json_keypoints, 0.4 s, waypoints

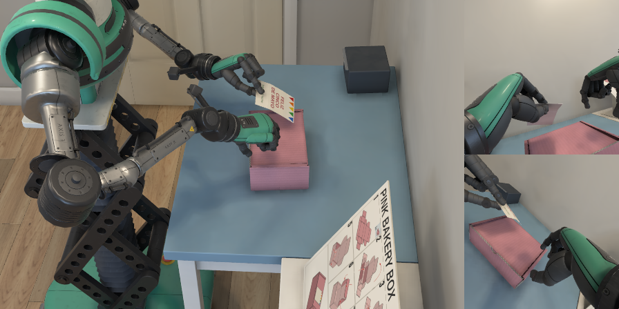R 409 -120 988, 15 26 -96, 88 40 24, 32, tips 15 14 124, 15 79 125, 7 43 75, -10 40 66, -21 39 60. L 396 26 1032, 69 -59 -41, -53 -4 -85, 0, tips 14 -38 124, 17 -49 125, 7 -44 66, -10 -42 59, -21 -40 54. Base. Camera 493 -1341 2080, -9 73 -67, 100 8 -5
{"right": {"points": [390.9, -150.5, 1102.6, 385.7, -130.3, 981.6, 431.8, -109.5, 994.3], "thumb": [15.0, 14.4, 124.4], "index": [15.1, 79.5, 124.9], "middle": [6.6, 43.4, 74.7], "ring": [-9.6, 39.8, 65.6], "little": [-21.3, 39.0, 59.7]}, "left": {"points": [312.9, 97.2, 1081.0, 391.0, 25.5, 1023.7, 401.6, 26.4, 1040.6], "thumb": [14.4, -37.9, 123.9], "index": [16.9, -49.5, 125.0], "middle": [6.6, -44.0, 66.4], "ring": [-9.8, -42.1, 58.8], "little": [-21.3, -40.2, 53.9]}, "base": [0.0, 0.0, 0.000]}

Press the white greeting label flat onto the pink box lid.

{"right": {"points": [483.2, -128.2, 1120.0, 476.1, -116.7, 998.0, 515.4, -84.9, 1009.7], "thumb": [14.8, 14.3, 124.4], "index": [15.2, 79.6, 124.9], "middle": [6.6, 43.4, 74.8], "little": [-20.8, 39.1, 58.9]}, "left": {"points": [318.5, 56.2, 1050.7, 396.5, -15.5, 993.4, 407.2, -14.6, 1010.3], "thumb": [15.7, -42.5, 122.7], "index": [17.8, -44.9, 123.8], "middle": [6.6, -43.8, 65.9], "ring": [-9.9, -42.1, 58.6], "little": [-21.0, -40.2, 54.2]}, "base": [-0.1, -0.1, 0.000]}
